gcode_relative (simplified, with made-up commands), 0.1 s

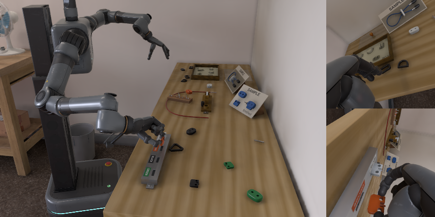R 391 -670 55, 77 -40 -50, 50 86 8, 15, tips 18 24 108, 26 67 109, 6 44 68, -13 42 61. L 520 198 149, 0 0 -100, -100 0 0, 96, tips 17 13 122, 29 -106 123, 6 -107 125, -18 -107 121. Base. Camera 230 -1585 592, 16 90 -40, 98 -18 -2

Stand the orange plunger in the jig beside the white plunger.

T1 G91 G1 X-0.3 Y-0.3 Z-1.2 A0.5 B-0.2 C0.3 S12.2
